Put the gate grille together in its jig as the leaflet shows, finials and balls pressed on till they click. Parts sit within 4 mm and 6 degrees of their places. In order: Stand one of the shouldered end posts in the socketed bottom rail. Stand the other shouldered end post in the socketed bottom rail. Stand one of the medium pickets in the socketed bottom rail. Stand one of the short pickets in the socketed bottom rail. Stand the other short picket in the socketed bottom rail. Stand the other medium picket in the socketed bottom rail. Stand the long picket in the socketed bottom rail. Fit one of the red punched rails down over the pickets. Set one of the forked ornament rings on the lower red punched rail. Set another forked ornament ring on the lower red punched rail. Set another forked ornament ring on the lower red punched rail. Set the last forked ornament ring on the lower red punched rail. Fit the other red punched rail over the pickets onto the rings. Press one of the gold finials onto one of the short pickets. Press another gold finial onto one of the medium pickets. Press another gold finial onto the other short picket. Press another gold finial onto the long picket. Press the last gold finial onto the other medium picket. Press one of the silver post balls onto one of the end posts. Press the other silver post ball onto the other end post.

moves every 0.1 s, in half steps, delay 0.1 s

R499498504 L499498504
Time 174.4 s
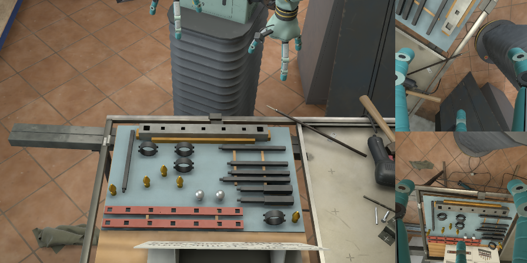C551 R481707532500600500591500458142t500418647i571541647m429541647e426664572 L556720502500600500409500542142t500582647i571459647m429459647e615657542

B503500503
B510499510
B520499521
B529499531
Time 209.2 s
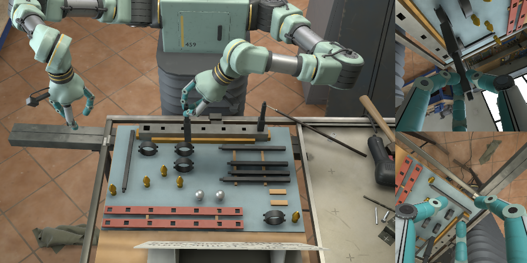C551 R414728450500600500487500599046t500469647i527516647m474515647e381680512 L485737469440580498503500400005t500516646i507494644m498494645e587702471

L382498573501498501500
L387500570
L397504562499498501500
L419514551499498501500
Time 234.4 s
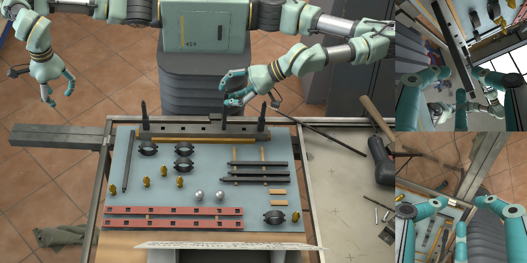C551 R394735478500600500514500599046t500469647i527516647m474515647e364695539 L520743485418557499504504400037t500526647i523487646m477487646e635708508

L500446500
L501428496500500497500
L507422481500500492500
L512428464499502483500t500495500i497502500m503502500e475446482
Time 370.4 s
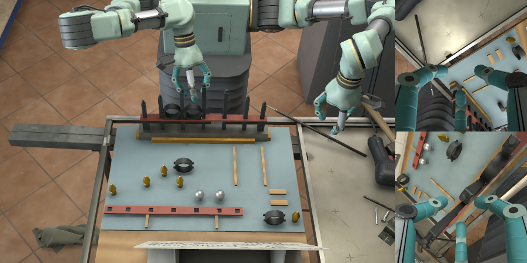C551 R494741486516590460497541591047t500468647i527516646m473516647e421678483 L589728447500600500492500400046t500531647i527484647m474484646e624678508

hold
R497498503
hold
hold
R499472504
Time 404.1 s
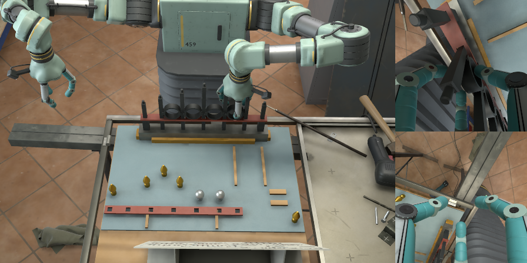C551 R394736478500600500514500599047t500469647i527516646m473515647e363697538 L527757486500599514503514401046t500531646i527484646m473485647e596688479

hold
hold
hold
R516508483t500504500i496498500m504498500 L503486503
R530522459500498500500e517486456 L503470503
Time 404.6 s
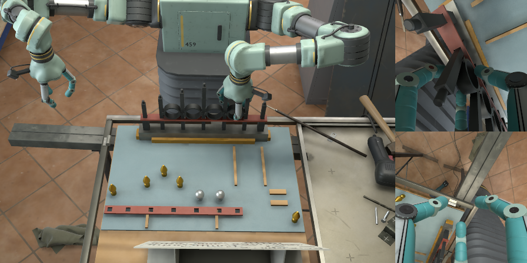C551 R394736478500600500514500599047t500469647i527516646m473515647e363697537 L527757485500599514503514401046t500531646i527484646m473485647e596688479

R549540431500496500500 L501442501
R561550412500494500500t500505498i494496498m507496497 L503418500e501446525
R569558400500494500500t500501500i499499500m501500500 L501396499
R572562395499494499500 L501382496
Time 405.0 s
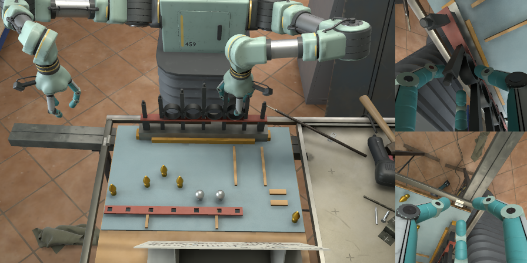C551 R401742467499600500512500599035t500474646i522513646m479512646e368695525 L527748485500599514503514401046t500531646i527484646m473485647e597681482

R575564392499494499500t500498501 L501386479497500500500
R575564392499494499500 L502400458t500497500i497502500m503502500
R576564390499494499500 L501428426497502500500t500497499i496503499m505503498
R576564390497494500500 L501458402496502502500t500488496i485509494m516509493
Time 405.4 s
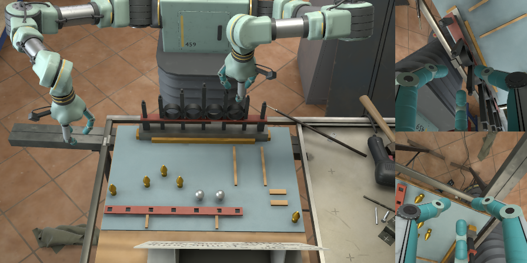C551 R413752449500600501508499600037t500473646i523513646m477513647e378696507 L527731481500599513503513401043t500530646i526485646m474485647e596672487

R576566390497494500500 L501498391494502500500t500498499i497502499m503502499
R575566392497494500500 L501530388492502500500t500491497i488507495m511507495
R573564393497494500500 L500562392t500504503i506497504m493496504
R570562396497494500500 L500580395492502500500t500498500i497501500m502501500
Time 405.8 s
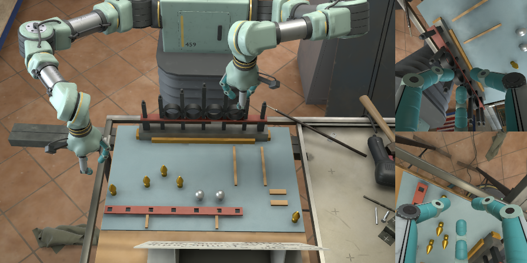C551 R425763431500600501505499600037t500473646i523513646m477513647e392702491 L526730463500599510502510401023t500522644i516491643m484491643e591674484

R562552408497494500500 L497590398t500505503i508495504m492495504
R552542425 L498594400492502500500
R535526454 L497594398492502500500
R518512478 L497594398492502500500
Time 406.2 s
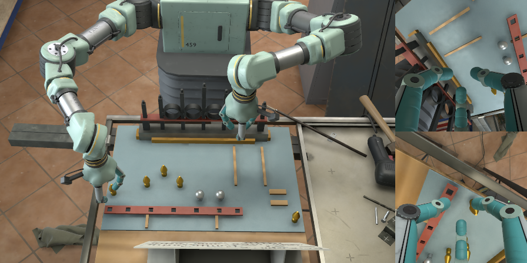C551 R434772416500600501502499600037t500473646i523513646m477513647e406707480 L526745446500600508501508400035t500526647i522487646m478488646e587683477

L497592398492502500500
R500498503500498500500 L497590398492502500500
L497590398492502500500
R500498503 L498586400492502500500
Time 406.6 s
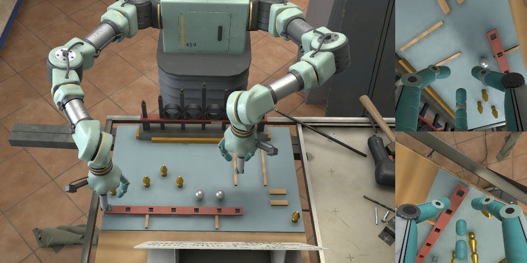C551 R436773414500600500502500600037t500473646i523513646m477513647e407708479 L525760429500600504500504400037t500527647i523486647m477487646e579694470

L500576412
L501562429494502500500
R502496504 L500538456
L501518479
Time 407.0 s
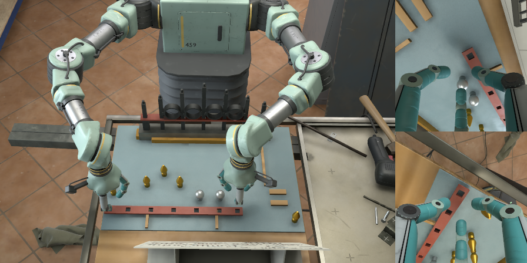C551 R436774414500600500501500600037t500473646i523513646m477513647e407708479 L525772415500600501499501400037t500527647i523486647m477487646e571703467

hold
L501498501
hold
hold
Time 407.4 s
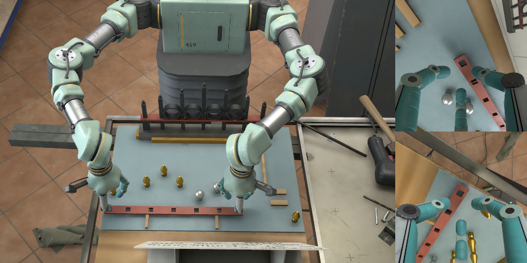C551 R436773414500600500501500600037t500473646i523513646m477513647e407708479 L525774413500600500498500400037t500527647i523486647m477487646e571703466

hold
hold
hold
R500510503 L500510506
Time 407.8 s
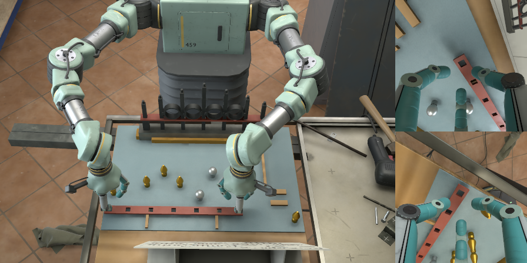C551 R436773414500600500501500600037t500473646i523513646m477513647e407708479 L525774413500600500498500400037t500527647i523486647m477487646e571703466

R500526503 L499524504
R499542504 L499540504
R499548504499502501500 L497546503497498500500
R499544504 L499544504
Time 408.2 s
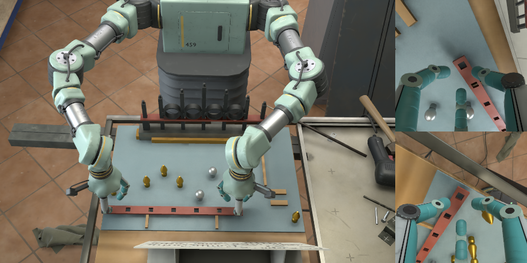C551 R435779414500600500501500600037t500473646i523513646m477513647e407711479 L524779413500600500498500400037t500527647i523486647m477487646e570707466

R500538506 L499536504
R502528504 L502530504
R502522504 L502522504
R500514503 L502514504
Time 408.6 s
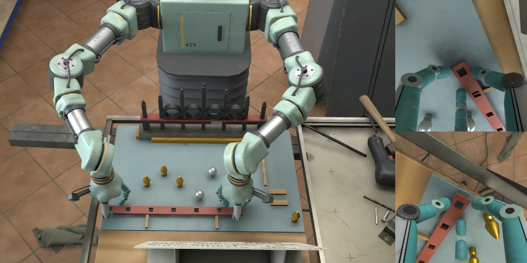C551 R435785414500600500502500600037t500473646i523513646m477513647e407714479 L524785413500600499499499400037t500527647i523486647m477487646e571710465

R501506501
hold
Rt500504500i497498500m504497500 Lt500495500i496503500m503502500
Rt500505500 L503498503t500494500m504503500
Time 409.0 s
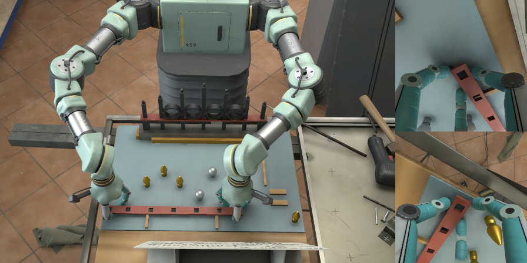C551 R435786414500600500502500600037t500473647i523513646m478514647e407715479 L524786413500600499499499400037t500526647i523487647m477487647e571711465

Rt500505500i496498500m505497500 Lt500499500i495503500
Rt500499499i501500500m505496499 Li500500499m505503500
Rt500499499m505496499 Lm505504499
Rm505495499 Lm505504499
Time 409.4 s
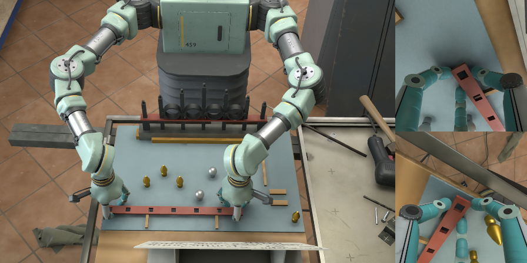C551 R435786414500600500502500600034t500473647i522513647m482512647e407715479 L524786413500600499499499400033t500526647i521487647m481488647e571711465

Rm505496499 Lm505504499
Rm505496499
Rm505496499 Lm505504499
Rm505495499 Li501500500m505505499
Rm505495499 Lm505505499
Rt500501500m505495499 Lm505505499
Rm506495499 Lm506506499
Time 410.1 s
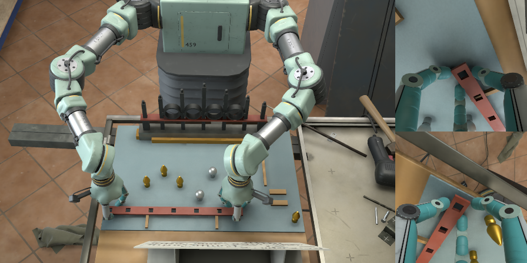C551 R435786414500600500502500600031t500472647i523513647m487510648e407715479 L524786413500600499499499400031t500527647i522487646m485489648e571711465

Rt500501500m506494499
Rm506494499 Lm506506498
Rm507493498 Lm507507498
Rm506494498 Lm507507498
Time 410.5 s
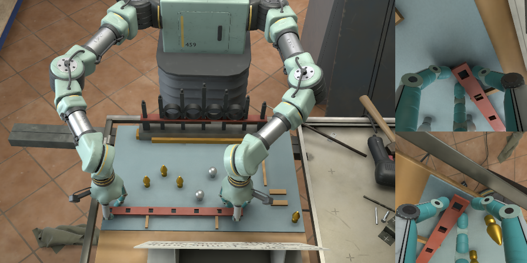C551 R435786414500600500502500600030t500471647i523513647m490509649e407715479 L524786413500600499499499400029t500528648i522487646m488490648e571711465

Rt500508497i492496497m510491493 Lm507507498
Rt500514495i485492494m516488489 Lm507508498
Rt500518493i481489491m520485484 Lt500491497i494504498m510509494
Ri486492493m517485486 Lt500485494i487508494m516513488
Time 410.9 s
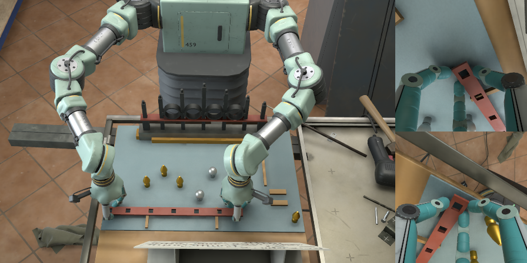C551 R435786414500600500502500600018t500472647i512509643m498508645e407715479 L524786413500600499499499400027t500528648i522487646m491491649e571711465

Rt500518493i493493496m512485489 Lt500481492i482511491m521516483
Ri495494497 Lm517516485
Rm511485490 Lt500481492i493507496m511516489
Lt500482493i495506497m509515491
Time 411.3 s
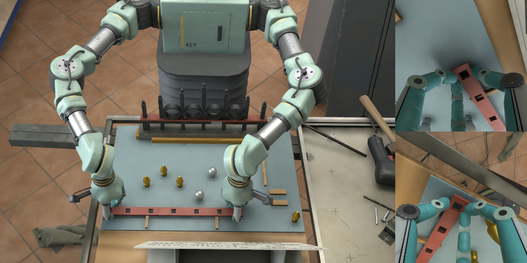C551 R435786414500600500502500600017t500472647i511508643m499507645e407715479 L524786413500600499499499400017t500527647i512491642m499492645e571711465

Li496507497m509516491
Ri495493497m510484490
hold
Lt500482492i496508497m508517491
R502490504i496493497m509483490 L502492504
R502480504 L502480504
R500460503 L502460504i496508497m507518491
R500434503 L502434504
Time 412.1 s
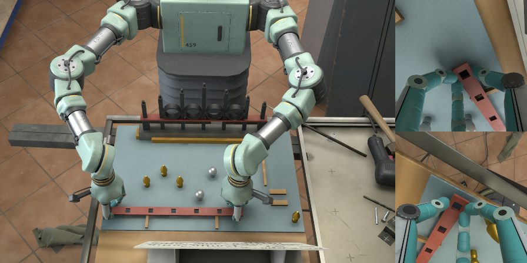C551 R435784414500600500502500600017t500472647i511507643m498507645e407714479 L524784413500600499499499400017t500527647i512492643m499492645e571710466

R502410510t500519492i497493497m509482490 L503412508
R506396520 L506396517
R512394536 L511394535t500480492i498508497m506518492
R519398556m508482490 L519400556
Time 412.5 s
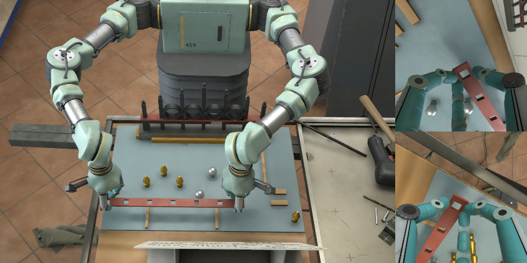C551 R436770416500600500502500600017t500472647i511507643m498507645e405705481 L524770415500600499499499400017t500528647i512492643m499493645e573700467

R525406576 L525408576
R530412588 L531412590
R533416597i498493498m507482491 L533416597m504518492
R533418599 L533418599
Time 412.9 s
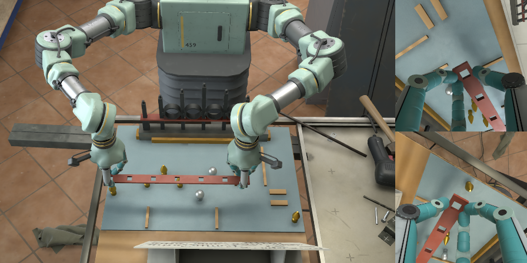C551 R440756428499600499502501600017t500472647i511507643m498506645e399696487 L529756427500600499499499400017t500528647i512492643m499493645e584690473

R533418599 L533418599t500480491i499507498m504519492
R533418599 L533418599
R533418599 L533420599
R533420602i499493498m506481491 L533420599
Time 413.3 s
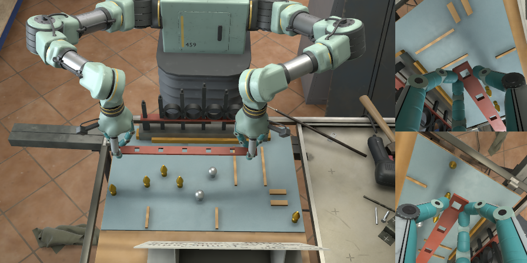C551 R445743444499600499502501600017t500471647i512507643m498506645e394689493 L534743442500600499499499400017t500528647i513493643m499493645e594681481

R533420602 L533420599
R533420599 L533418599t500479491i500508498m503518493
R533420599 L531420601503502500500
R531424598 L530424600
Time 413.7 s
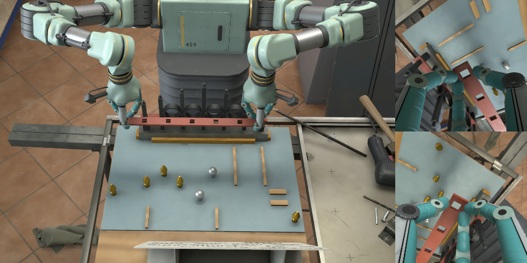C551 R450731460499600499502501600017t500471647i512506643m498506645e392682499 L539731458500600499499499400017t500528647i513493643m498493645e603674490

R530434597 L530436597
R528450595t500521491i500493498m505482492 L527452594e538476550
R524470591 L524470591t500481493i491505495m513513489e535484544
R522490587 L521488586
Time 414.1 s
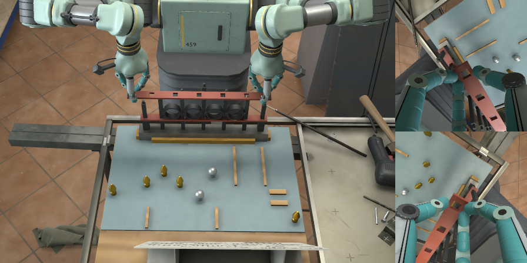C551 R454722475499600499502501600017t500471647i512506643m498506645e392676503 L543723473500600499499499400017t500528647i513493643m499493645e609670499

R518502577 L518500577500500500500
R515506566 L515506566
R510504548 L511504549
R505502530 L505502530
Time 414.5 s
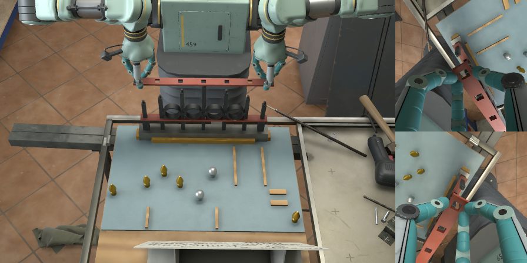C551 R457723486499600499502501600017t500471647i512506643m498506645e391677504 L546723484500600499499499400017t500527647i512492642m500492645e614670503

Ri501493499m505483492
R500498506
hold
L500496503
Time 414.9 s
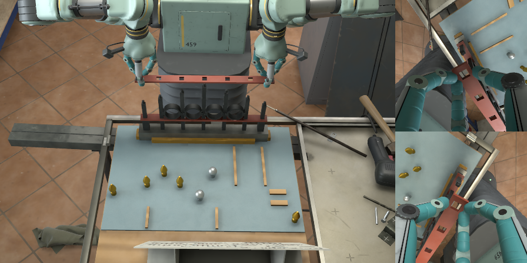C551 R457724487499600500502500600017t500471647i512506643m498506645e391677504 L546724485500600499499499400017t500527647i512492642m500492645e615671503

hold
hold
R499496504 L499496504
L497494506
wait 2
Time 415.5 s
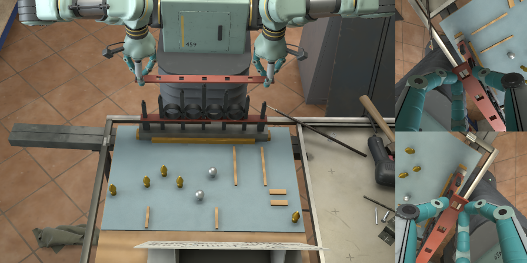C551 R457724487499600500502500600017t500471647i512506643m498506645e391677504 L546723486500600499499499400017t500527647i512492642m500492645e614670503

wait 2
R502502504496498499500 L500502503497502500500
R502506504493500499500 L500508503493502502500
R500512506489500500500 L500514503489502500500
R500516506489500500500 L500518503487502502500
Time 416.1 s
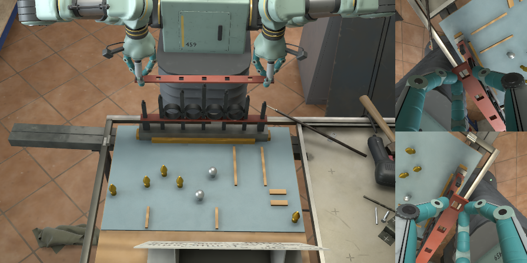C551 R457725487500600498502502600017t500471647i513506643m498506645e390678504 L546724486500600498498497400017t500527647i512492642m500492645e615671503

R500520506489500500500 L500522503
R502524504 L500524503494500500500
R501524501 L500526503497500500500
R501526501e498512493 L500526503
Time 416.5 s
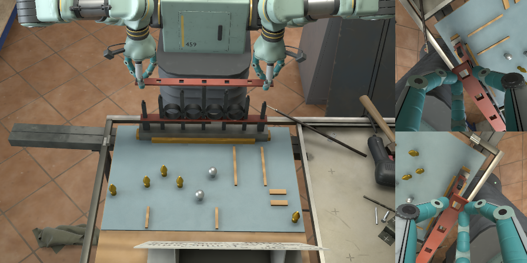C551 R457728487499600493503507600017t500471647i513506643m498506645e389679503 L546728486499600492498492400017t500527647i512492642m500492645e616673503

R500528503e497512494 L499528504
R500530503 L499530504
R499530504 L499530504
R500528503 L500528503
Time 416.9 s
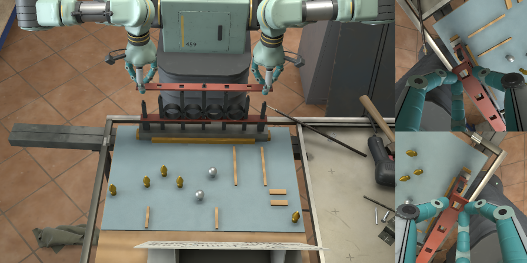C551 R457733487499600492503508600017t500471647i513506643m498506645e389682502 L546733486499600492498492400017t500527647i512492642m500492645e616675501

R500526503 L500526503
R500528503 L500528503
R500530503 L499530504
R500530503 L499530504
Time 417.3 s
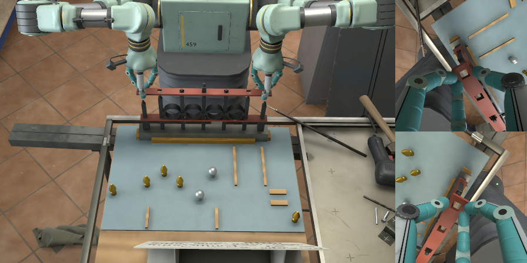C551 R457738487500600492502508600017t500471647i513506643m498506645e388684501 L546738486499600492498492400017t500527647i512492642m500492645e616678499

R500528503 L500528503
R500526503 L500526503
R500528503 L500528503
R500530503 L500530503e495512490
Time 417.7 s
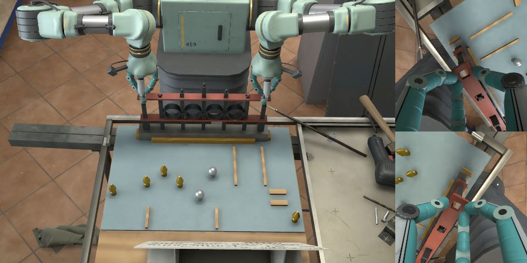C551 R457743487500600492503508600017t500471647i513506643m498506645e388687500 L546743486499600492498492400017t500527647i512491642m500492645e617680497

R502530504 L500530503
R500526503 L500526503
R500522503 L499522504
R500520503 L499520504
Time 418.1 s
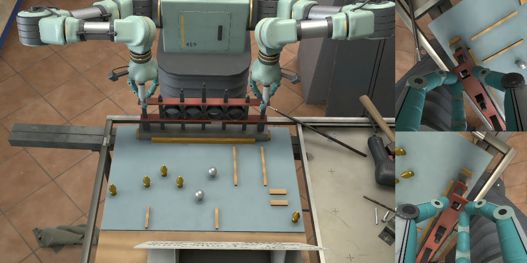C551 R457749487500600492502508600017t500471647i513506643m498506645e388690498 L546748486499600492498492400017t500527647i512492642m500492645e616682496

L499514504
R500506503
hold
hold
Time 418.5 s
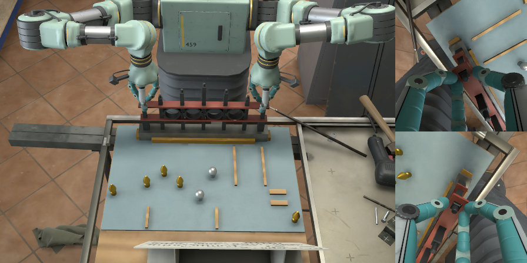C551 R457751487499600492503508600017t500471647i513506643m498506645e388692498 L546751486499600492498492400017t500527647i512492642m500492645e616683495

L500496503
hold
R500498503t500511496i500496499m504494497 Lt500491497i496503498m506507495
R501498501t500501500i499500500m501500500 L499498501t500501500i499500500m501500500
R500498500t500498500i501501500m499501500 L500498500t500501500i501499500m499499500
R501498499t500497500i503501500m497501500 Lt500503500i503499500m498499500
R500498497t500497499i504501500m496501499 L500498500t500503500i503499500m497499500
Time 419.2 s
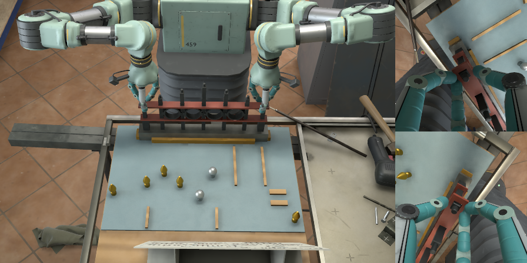C551 R457751487500600492502508600020t500469647i513508643m498508645e388692498 L546751486499600492498492400020t500529648i513490643m499491645e616683495

Rt500493499i509505501m487505500 Lt500507499i509496501m487496500
Rt500495500i510506503m475510501 Li512494502m475490500
Rt500499500i510506503m472511501 Lt500501499i512495503m477493501
Rt500504500m484505501 Lt500496500i506498503m485496502
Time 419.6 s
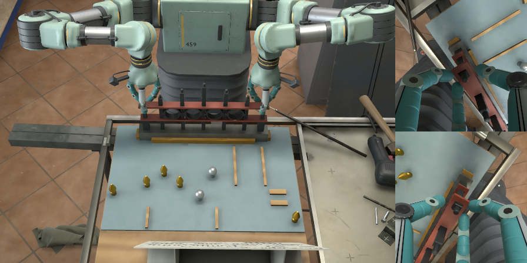C551 R457751486500600492502508600040t500463647i522512645m483513645e388692498 L546751485499600492498492400039t500536647i522486644m484485645e616684495

Rt500506500m495501501 Li503499502m494500501
R500496503m501498501 L500496503
R496488504 L503488503m499501500
R489476503 L510478501
